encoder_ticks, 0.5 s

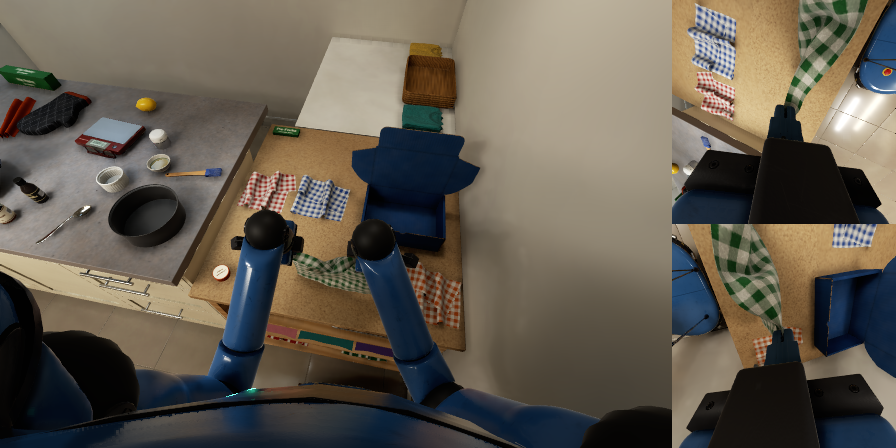R joints -33 6 120 -11 -109 -62, 450 -24 284, 34 0 -94, 94 0 34, 2. L joints -9 -2 130 -3 -107 -82, 450 167 283, 35 0 -94, -94 0 -35, 1. Torso joints 830. Base. Head 7 56. Camera 100 9 944, 55 7 -83, 12 -99 0
1673,2113,3417,1922,809,1340,2,1941,2020,3523,2012,828,1114,1,830,0,0,2048,2126,2686

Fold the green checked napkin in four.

1662,2115,3429,1914,801,1346,0,1946,2015,3543,2011,824,1111,1,830,0,0,2048,2126,2686
